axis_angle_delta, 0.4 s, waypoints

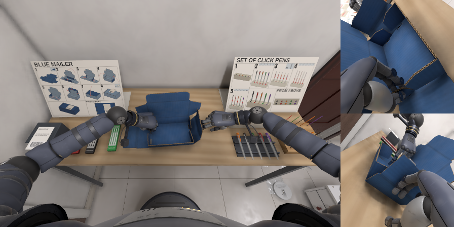R 468 -185 60, 15 40 -91, 1 91 40, 44, tips 15 18 124, 24 76 126, 6 77 125, -10 40 66, -21 39 59. L 478 100 41, 27 3 -96, -13 99 0, 0, tips 16 -40 123, 26 -52 125, 6 -52 124, -10 -43 55, -22 -42 51. Base. Head 0 54. Camera 122 -1 670, 58 0 -81, 0 -100 0

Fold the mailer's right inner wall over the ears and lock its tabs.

right position: -0.3 5.3 1.5; rotation: 1.00 -0.01 0.00 12.8; gripper: 4.8; thumb: 0.0 -0.2 0.0; index: 0.0 0.1 0.0; middle: 0.0 0.4 0.0; ring: 0.0 0.0 0.0; little: 0.0 0.0 -0.1
left position: 0.1 0.1 -0.3; rotation: 0.27 0.96 0.07 0.8; thumb: 0.7 -3.3 -1.8; index: -0.6 1.4 -0.7; middle: -0.2 1.5 -0.8; ring: 0.0 0.1 0.1; little: 0.0 0.0 0.0
base: 0.0 0.0 0.0
